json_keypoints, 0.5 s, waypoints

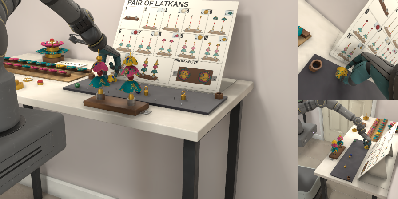R 676 54 28, 1 -1 -100, 88 -48 2, 14, tips 13 21 104, 13 58 106, 5 37 60. Camera -422 -512 344, 89 35 -31, 36 -93 0
{"arm": {"points": [674.5, 55.2, 148.4, 661.4, 61.8, 28.2, 690.8, 45.7, 28.8], "thumb": [13.0, 20.9, 104.3], "index": [13.0, 57.5, 105.6], "middle": [5.2, 36.5, 60.1]}}

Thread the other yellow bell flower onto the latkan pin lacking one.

{"arm": {"points": [681.6, 50.5, 145.3, 666.7, 58.4, 25.4, 696.5, 42.5, 25.3], "thumb": [13.0, 20.0, 104.2], "index": [12.9, 57.4, 105.0], "middle": [5.2, 36.6, 60.0]}}
